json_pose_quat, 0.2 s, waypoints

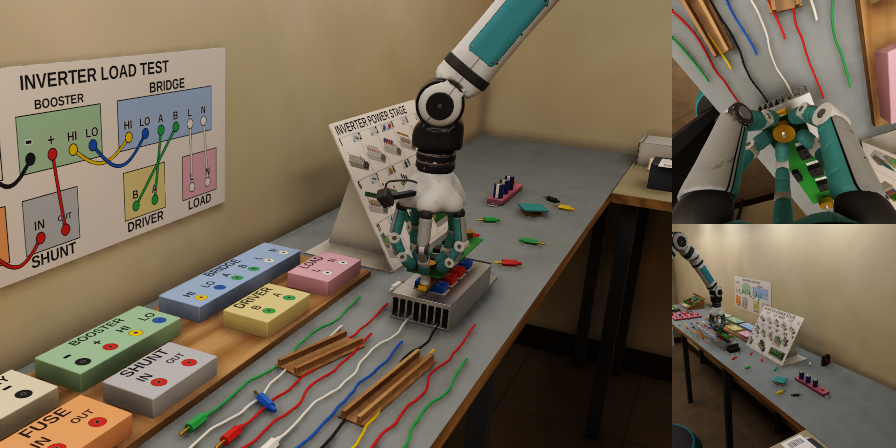R 549 165 105, 0 0 -100, 18 -98 0, 32, tips 0 -24 146, 23 -10 146, 16 18 146, -16 18 146, -24 -6 146. Base. Camera 168 1255 523, 43 -85 -30, -89 -46 5
{"arm": {"position": [0.549, 0.165, 0.105], "rotation": [0.002, 0.996, 0.092, -0.002], "gripper": 0.032, "thumb": [0.000, -0.024, 0.146], "index": [0.023, -0.010, 0.146], "middle": [0.016, 0.018, 0.146], "ring": [-0.016, 0.018, 0.146], "little": [-0.024, -0.006, 0.146]}, "base": [0.000, 0.000, 0.000]}

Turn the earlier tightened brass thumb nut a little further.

{"arm": {"gripper": 0.034, "thumb": [0.000, -0.025, 0.146], "index": [0.023, -0.008, 0.147], "middle": [0.015, 0.020, 0.147], "ring": [-0.015, 0.020, 0.147], "little": [-0.024, -0.008, 0.147]}}
